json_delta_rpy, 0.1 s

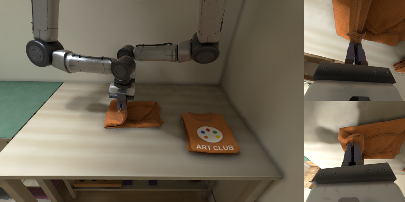R 153 101 895, -7 11 -99, 52 -84 -13, 4. L 28 24 896, -7 11 -99, 53 -84 -13, 7. Base. Camera -397 -343 1308, 73 38 -57, 48 -88 3

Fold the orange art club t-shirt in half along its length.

{"right": {"position": {"x": 3.7, "y": -6.0, "z": -5.7}, "rotation": {"roll": 0.6, "pitch": 0.4, "yaw": 0.0}, "grip": 0.06}, "left": {"position": {"x": 3.2, "y": -5.5, "z": -5.2}, "rotation": {"roll": 0.5, "pitch": 0.3, "yaw": 0.0}, "grip": 0.00}}
